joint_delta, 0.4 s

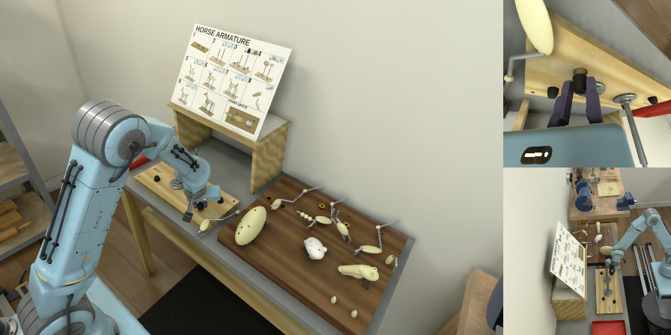R joints 8 25 16 121 -1 27 -50, 513 73 12, 19 18 -97, -70 71 -1, 21. Torso joints 462. Base. Camera 65 -464 714, 64 46 -61, 62 -78 6

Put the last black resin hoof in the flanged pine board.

R497503497500498498502479 B500500500
